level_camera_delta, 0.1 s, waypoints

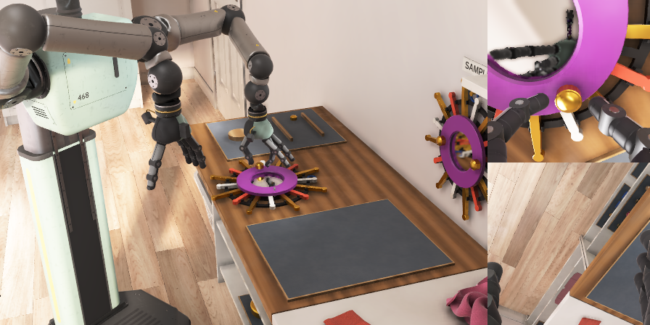R -194 670 1358, 0 100 0, 63 0 77, 126, tips 0 -75 145, 23 74 147, 0 74 147, -23 74 147. L 12 886 1844, 0 100 -1, -93 1 37, 38, tips 0 29 145, 23 -102 129, 0 -27 147, -23 -102 129. Base. Camera 939, -2 43 90, 100 4 0

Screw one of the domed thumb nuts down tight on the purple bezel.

R500500499500500500500 L500504500500446501501t500501500i500501501m500500500r500500500 B500500500
